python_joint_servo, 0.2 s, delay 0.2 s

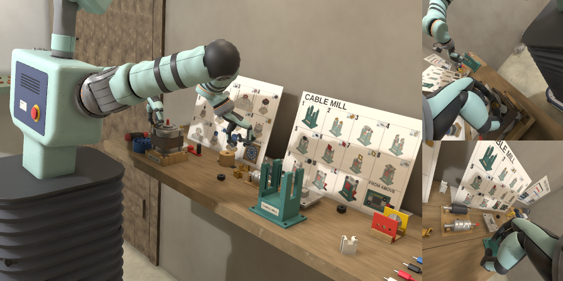R joints 115 87 -116 130 -146 98 -88, 432 -343 153, 0 0 -100, 60 -80 0, 9, tips 14 24 91, 14 55 92, 5 36 62. L joints 64 49 -51 117 -113 80 137, 388 41 123, -1 0 -100, 6 100 0, 9, tips 14 -24 91, 14 -55 92, 5 -37 62. Torso joints 253. Base. Camera -533 -1280 612, 64 70 -32, 75 -66 6
right.servo_j([2.007, 1.512, -2.026, 2.276, -2.545, 1.713, -1.531])
right.gripper.move(0.009)
right.move_thumb(0.014, 0.024, 0.091)
right.move_index(0.014, 0.055, 0.092)
right.move_middle(0.005, 0.036, 0.062)
left.servo_j([1.114, 0.856, -0.885, 2.040, -1.967, 1.396, 2.394])
left.gripper.move(0.009)
left.move_thumb(0.014, -0.024, 0.091)
left.move_index(0.014, -0.055, 0.092)
left.move_middle(0.005, -0.037, 0.062)
torso.move(0.253)
base.move(0.000, 0.000, 0.000)

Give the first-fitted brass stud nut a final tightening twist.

right.servo_j([2.006, 1.510, -2.026, 2.273, -2.544, 1.712, -1.531])
right.move_index(0.015, 0.055, 0.091)
right.move_middle(0.005, 0.037, 0.062)
left.servo_j([1.112, 0.855, -0.888, 2.030, -1.965, 1.394, 2.383])
left.gripper.move(0.007)
left.move_thumb(0.014, -0.027, 0.091)
left.move_index(0.015, -0.053, 0.092)
